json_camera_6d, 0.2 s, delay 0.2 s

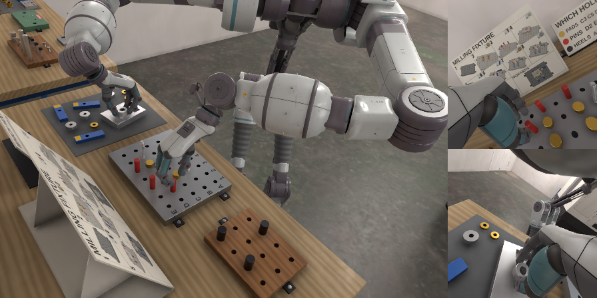R -350 -137 1203, -10 75 65, 79 -34 52, 24, tips 21 35 153, 34 80 155, 8 80 154. L -129 65 933, -14 78 60, 69 -36 63, 25, tips 22 -36 153, 34 -81 154, 9 -81 154. Camera 755, 12 -76 -64
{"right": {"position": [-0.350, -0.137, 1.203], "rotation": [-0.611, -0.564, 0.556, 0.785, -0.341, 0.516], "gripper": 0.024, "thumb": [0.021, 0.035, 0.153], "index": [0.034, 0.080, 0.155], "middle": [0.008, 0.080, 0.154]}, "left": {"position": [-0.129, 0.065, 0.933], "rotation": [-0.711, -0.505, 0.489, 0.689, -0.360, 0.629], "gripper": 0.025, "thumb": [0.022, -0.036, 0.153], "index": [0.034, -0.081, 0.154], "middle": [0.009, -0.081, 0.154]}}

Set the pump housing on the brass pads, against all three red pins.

{"right": {"position": [-0.349, -0.136, 1.203], "rotation": [-0.610, -0.564, 0.556, 0.786, -0.343, 0.514], "gripper": 0.009, "thumb": [0.025, 0.072, 0.139], "index": [0.031, 0.061, 0.148], "middle": [0.007, 0.063, 0.147]}, "left": {"position": [-0.069, 0.082, 0.870], "rotation": [-0.727, -0.500, 0.470, 0.672, -0.379, 0.636], "gripper": 0.029, "thumb": [0.022, -0.033, 0.153], "index": [0.034, -0.083, 0.154], "middle": [0.009, -0.083, 0.154]}}
